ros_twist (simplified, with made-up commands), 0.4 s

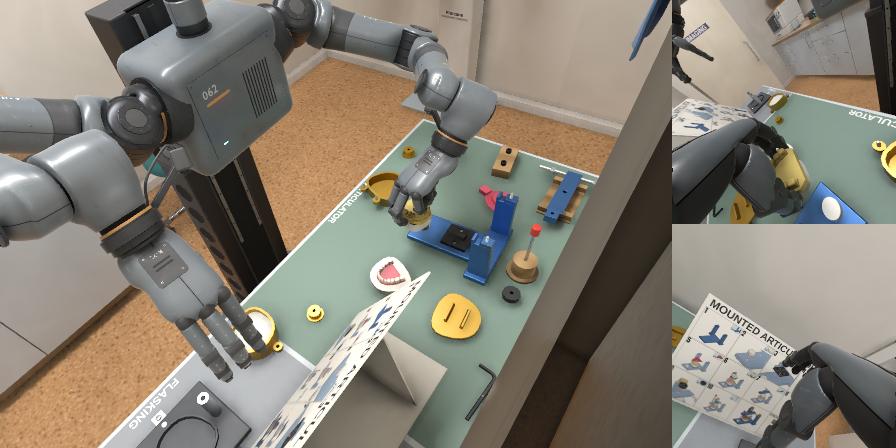R 469 -379 309, -1 0 -100, 98 -17 -1, 96, tips 17 -13 122, 29 106 123, 6 107 125, -18 107 121. L 487 50 115, -2 -3 -100, 32 95 -3, 56, tips 16 -11 124, 27 -85 124, 6 -82 124, -13 -42 57. Base. Camera 789 -472 766, -47 47 -75, 80 59 -14

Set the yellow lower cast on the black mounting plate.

right_twist: {linear: {x: 0.000, y: 0.000, z: 0.000}, angular: {x: 0.00, y: 0.00, z: 0.00}}
right_gripper: {position: 0.096}
right_thumb: {thumb_x: 0.000, thumb_y: 0.000, thumb_z: 0.000}
right_index: {index_x: 0.000, index_y: 0.000, index_z: 0.000}
right_middle: {middle_x: 0.000, middle_y: 0.000, middle_z: 0.000}
right_ring: {ring_x: 0.000, ring_y: 0.000, ring_z: 0.000}
left_twist: {linear: {x: 0.038, y: 0.019, z: 0.004}, angular: {x: 0.01, y: -0.01, z: 1.34}}
left_gripper: {position: 0.041}
left_thumb: {thumb_x: 0.000, thumb_y: 0.000, thumb_z: 0.000}
left_index: {index_x: 0.000, index_y: 0.000, index_z: 0.000}
left_middle: {middle_x: 0.000, middle_y: 0.000, middle_z: 0.000}
left_ring: {ring_x: 0.000, ring_y: 0.000, ring_z: 0.000}
cmd_vel: {linear: {x: 0.000, y: 0.000}, angular: {z: 0.000}}
